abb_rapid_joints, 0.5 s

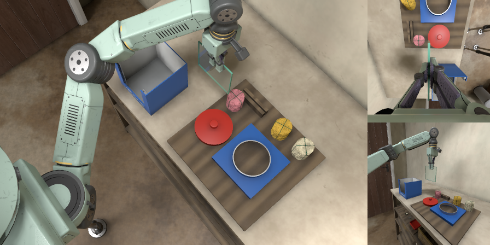R joints -45 115 72 72 70 113 54, 764 44 1094, 0 0 -100, -100 -2 0, 4. Torso joints 608. Base. Camera 377 -316 1972, 21 30 -93, 77 -63 -3
MoveAbsJ [-45.2,114.7,71.9,72.3,70.4,113.1,53.6], vmax, fine, tool0;
g_MoveTo 3.5;
Set_torso [608.3];
Set_base [0.0,0.0,0.0];

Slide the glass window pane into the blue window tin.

MoveAbsJ [-63.9,113.8,63.8,86.4,65.4,115.7,54.5], vmax, fine, tool0;
g_MoveTo 0.2;
Set_base [-0.1,0.0,0.0];
